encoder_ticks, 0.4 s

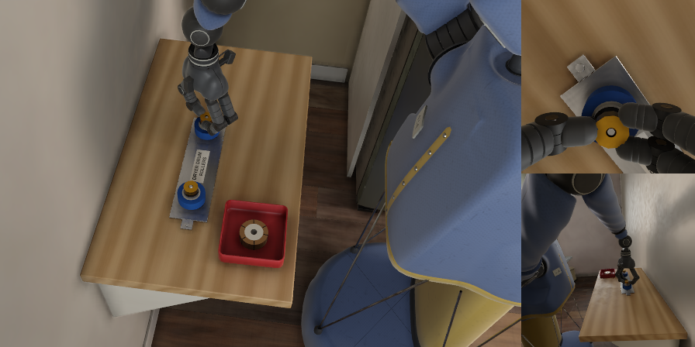R joints 127 28 -113 123 -69 24 41, 609 -67 52, 0 0 -100, -79 62 0, 15, tips 0 -20 158, 15 18 159, -15 18 160. Torso joints 508. Base. Camera 436 723 968, 3 -59 -81, -99 -13 6
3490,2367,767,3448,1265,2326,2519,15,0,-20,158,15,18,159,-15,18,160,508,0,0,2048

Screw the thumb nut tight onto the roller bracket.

3470,2375,795,3448,1239,2320,3033,0,0,-3,148,15,3,152,-15,3,152,508,0,0,2048
